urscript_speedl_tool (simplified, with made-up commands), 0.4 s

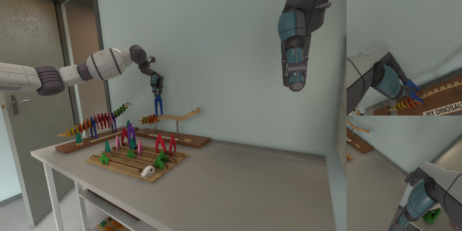R 234 12 358, 0 100 0, 51 0 86, 119, tips 21 -14 152, 30 130 154, 6 130 155. L -98 64 1097, 1 100 4, -51 4 -86, 2, tips 22 -40 154, 24 -70 155, 8 -56 79. Base. Camera 338, -1 18 98, 100 6 0

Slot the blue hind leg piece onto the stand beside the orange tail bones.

right: speedl(in_tool([0.000, 0.000, 0.000, 0.00, 0.00, 0.00]), a=5)
right: rq_move(0)
right: set_thumb([0.000, 0.000, 0.000])
right: set_index([0.000, 0.000, 0.000])
right: set_middle([0.000, 0.000, 0.000])
left: speedl(in_tool([0.004, 0.001, 0.124, -0.03, 0.01, -0.03]), a=5)
left: rq_move(255)
left: set_thumb([0.000, 0.000, 0.000])
left: set_index([0.000, 0.000, 0.000])
left: set_middle([0.000, 0.000, 0.000])
set_base([0.000, 0.000, 0.000])
